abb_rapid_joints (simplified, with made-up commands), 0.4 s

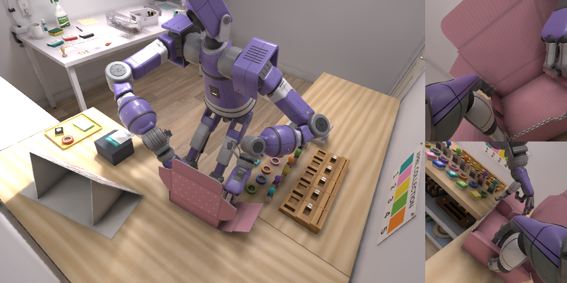R joints 107 11 -107 85 104 -38 -36, 430 132 48, -1 1 -100, -15 99 1, 32, tips 15 30 125, 24 77 125, 7 78 126, -10 40 66. L joints 0 58 6 135 20 -62 50, 402 321 67, 14 3 -99, -98 -14 -14, 96, tips 15 19 119, 24 -106 124, 6 -106 125, -10 -40 66. Torso joints 421. Base. Camera 890 503 838, -63 -36 -69, -56 82 9
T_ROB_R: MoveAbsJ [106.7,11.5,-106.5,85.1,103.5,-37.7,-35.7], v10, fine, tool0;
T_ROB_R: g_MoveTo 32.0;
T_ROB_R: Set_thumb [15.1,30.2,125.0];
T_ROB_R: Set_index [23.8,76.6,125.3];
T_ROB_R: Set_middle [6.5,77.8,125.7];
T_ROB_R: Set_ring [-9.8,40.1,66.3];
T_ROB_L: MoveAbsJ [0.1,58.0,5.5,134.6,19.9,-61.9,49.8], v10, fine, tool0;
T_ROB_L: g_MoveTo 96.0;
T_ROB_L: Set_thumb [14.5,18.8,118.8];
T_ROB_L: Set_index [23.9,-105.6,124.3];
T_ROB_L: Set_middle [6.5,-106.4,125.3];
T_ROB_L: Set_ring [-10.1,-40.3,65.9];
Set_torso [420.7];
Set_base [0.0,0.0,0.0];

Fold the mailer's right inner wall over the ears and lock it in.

T_ROB_R: MoveAbsJ [109.3,8.4,-109.5,84.1,100.7,-40.5,-30.5], v40, fine, tool0;
T_ROB_R: g_MoveTo 18.3;
T_ROB_R: Set_thumb [15.2,36.4,122.9];
T_ROB_R: Set_index [23.6,68.8,125.3];
T_ROB_R: Set_middle [6.5,69.7,124.5];
T_ROB_R: Set_ring [-9.8,40.2,63.3];
T_ROB_L: MoveAbsJ [1.1,58.2,4.4,133.7,20.8,-62.2,49.7], v20, fine, tool0;
T_ROB_L: g_MoveTo 94.8;
T_ROB_L: Set_thumb [16.0,16.8,119.9];
T_ROB_L: Set_index [23.4,-105.5,124.6];
T_ROB_L: Set_middle [6.5,-102.4,126.7];
T_ROB_L: Set_ring [-10.1,-40.4,65.9];
Set_base [0.1,0.0,0.0];
